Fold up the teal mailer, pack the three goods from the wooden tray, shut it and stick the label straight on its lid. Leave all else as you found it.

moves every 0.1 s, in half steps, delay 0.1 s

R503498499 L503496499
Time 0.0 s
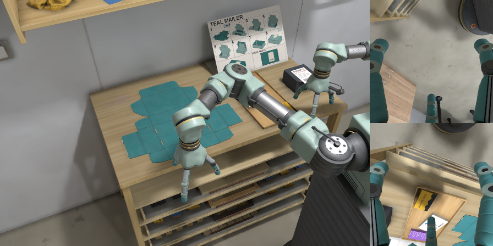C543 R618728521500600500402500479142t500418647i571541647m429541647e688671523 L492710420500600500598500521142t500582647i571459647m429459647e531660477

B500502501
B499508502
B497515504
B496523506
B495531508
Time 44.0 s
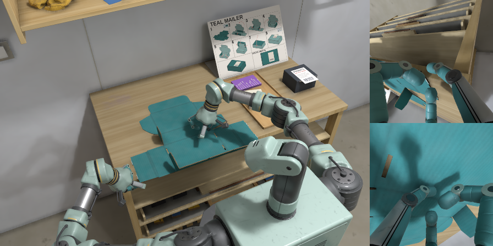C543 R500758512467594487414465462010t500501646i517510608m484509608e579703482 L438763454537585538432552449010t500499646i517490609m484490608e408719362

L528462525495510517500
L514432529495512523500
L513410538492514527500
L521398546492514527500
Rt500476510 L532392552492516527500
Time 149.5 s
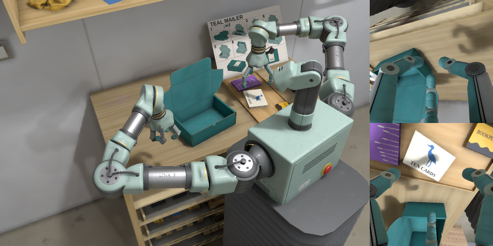C543 R565727567500600500512500401111t500436647i555532647m445532647e635665558 L470718476512596526421525443031t500523647i520488647m480488647e438683399

hold
hold
R497510530500506500500
R490524566500514500500
R485536594500520500500
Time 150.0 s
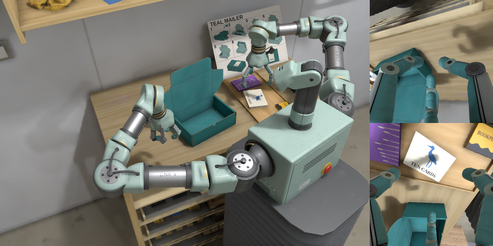C543 R565727569500600500511500401111t500436647i555532647m445532647e634666558 L470718476511596526421525443031t500523647i520488647m480488647e438683399

R484540606500522500500
R484542606502522501500
R485540607502522501500
R485540607502522501500
R485538600502522501500
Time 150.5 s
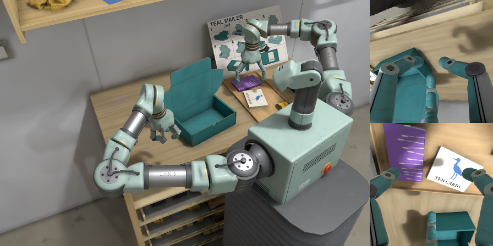C543 R561736590500600499496499400111t500436647i555532647m445532647e625671561 L470718476511596526421524443031t500523647i520488647m480488647e438683399

R490528572
hold
R500504515
R501498503502502501500
hold
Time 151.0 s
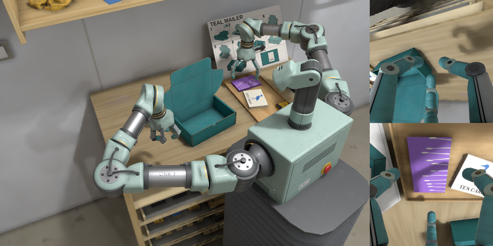C543 R559740602500600500488500401111t500436647i555532647m445532647e619674563 L470718476511596526421524443031t500523647i520488647m480488647e438683399

hold
R501526498i501501500m499500500
R501554498
R503572497
R503574497
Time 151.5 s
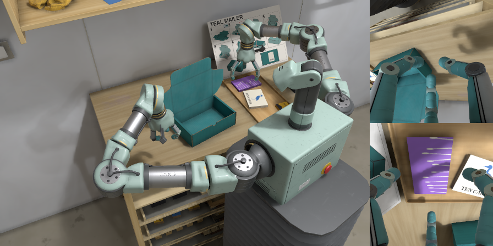C543 R559745602500600500487500401112t500436647i556532647m445532647e618678563 L470718476511596526421525443031t500523647i520488647m480488647e438683399

R503562497
R503548497
R503528499
hold
hold
